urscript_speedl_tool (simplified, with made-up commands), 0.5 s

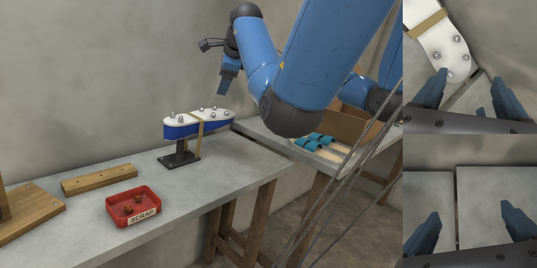R 288 238 965, -20 88 44, 68 -20 71, 94. L 86 167 809, -10 82 57, 9 -56 82, 70. Camera 431, 4 40 92, 99 -10 0

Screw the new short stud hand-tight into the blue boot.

right: speedl(in_tool([0.000, 0.000, 0.000, 0.00, 0.00, 0.00]), a=5)
right: rq_move(0)
left: speedl(in_tool([-0.001, -0.003, -0.009, -0.05, 0.01, 0.00]), a=5)
left: rq_move(66)
